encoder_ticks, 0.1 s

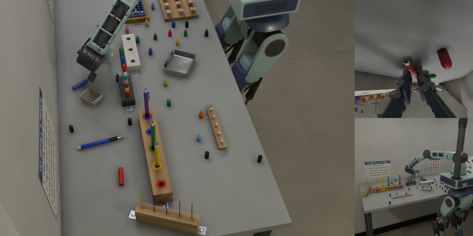R joints -19 85 10 47 -49 93 -33, 561 30 802, -22 -79 -57, 96 -27 0, 12. Torso joints 399. Base. Camera 615 1357 1921, -16 -63 -76, -97 24 0
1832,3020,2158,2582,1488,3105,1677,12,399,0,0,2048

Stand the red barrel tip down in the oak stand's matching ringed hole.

1857,2939,2188,2670,1483,3084,1681,0,398,0,0,2048
